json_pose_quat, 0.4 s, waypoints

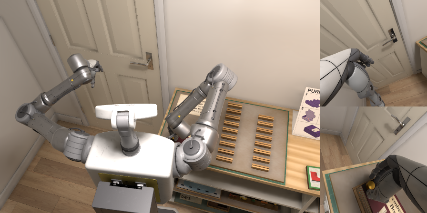R 447 -92 96, 0 -1 -100, 89 46 0, 29, tips 15 28 134, 26 74 135, 7 73 135, -11 44 71. L 585 338 397, 0 0 -100, -100 0 0, 104, tips 9 10 133, 25 -112 135, 7 -113 135, -11 -113 131. Base. Camera -467 -243 1523, 61 14 -78, 15 -99 -6
{"right": {"position": [0.447, -0.092, 0.096], "rotation": [0.004, 0.519, 0.855, -0.004], "gripper": 0.029, "thumb": [0.015, 0.028, 0.134], "index": [0.026, 0.074, 0.135], "middle": [0.007, 0.073, 0.135], "ring": [-0.011, 0.044, 0.071]}, "left": {"position": [0.585, 0.338, 0.397], "rotation": [0.002, 0.707, -0.707, 0.001], "gripper": 0.104, "thumb": [0.009, 0.010, 0.133], "index": [0.025, -0.112, 0.135], "middle": [0.007, -0.113, 0.135], "ring": [-0.011, -0.113, 0.131]}, "base": [0.000, 0.000, 0.000]}

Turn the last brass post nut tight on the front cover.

{"right": {"position": [0.449, -0.094, 0.096], "rotation": [0.003, 0.493, 0.870, 0.001], "ring": [-0.011, 0.043, 0.071]}, "left": {"position": [0.585, 0.337, 0.397], "rotation": [0.001, 0.707, -0.707, -0.001]}}
